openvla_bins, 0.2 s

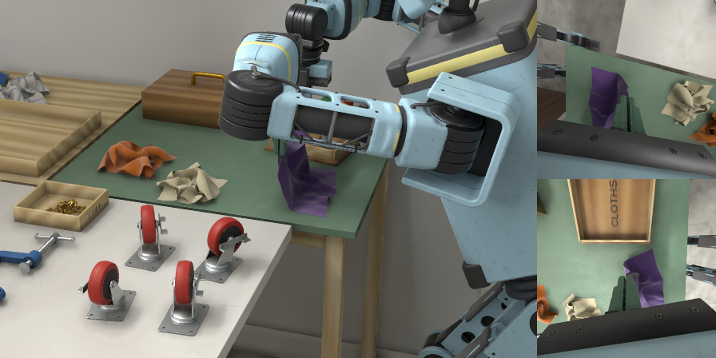R 79 -149 1999, -1 90 44, 96 13 -23, 1. L 24 -63 1829, -1 90 45, -96 -13 24, 2. Base. Camera 1748, 1 -90 -44

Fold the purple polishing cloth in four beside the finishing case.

115 136 136 128 128 128 0 116 136 136 128 128 128 0 128 128 128
